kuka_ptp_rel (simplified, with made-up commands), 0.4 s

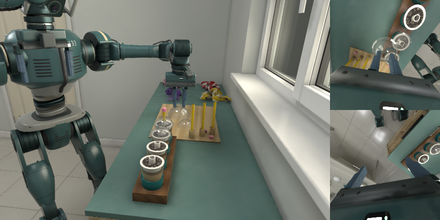R joints 123 38 -90 112 -58 99 -103, 350 -121 392, 0 0 -100, 0 100 0, 110. L joints 89 54 -80 94 -90 99 -3, 486 290 241, 0 0 -100, -69 -72 0, 24. Torso joints 411. Base. Camera 1018 -344 530, -65 67 -36, 72 70 1

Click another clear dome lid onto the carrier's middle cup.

R: PTP_REL {A1 0.02, A2 -0.03, A3 0.01, A4 -0.06, A5 0.02, A6 0.03, A7 -0.02}
L: PTP_REL {A1 0.51, A2 -13.45, A3 -2.73, A4 -4.14, A5 -0.57, A6 -1.77, A7 4.13}
L: GRIP(0.3)
